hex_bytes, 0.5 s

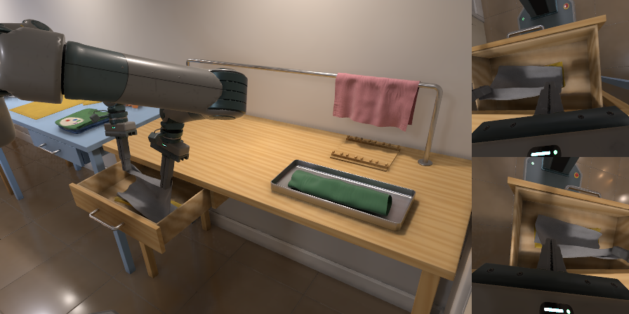R -285 619 973, -26 96 -6, -77 -18 61, 2. L -451 615 1104, 2 96 -27, -81 18 56, 2. Base. Camera 1419, -4 48 88, 100 8 0

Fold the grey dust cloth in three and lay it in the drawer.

7EE7FE80E800800800F917F87FE807800800800F90800800800
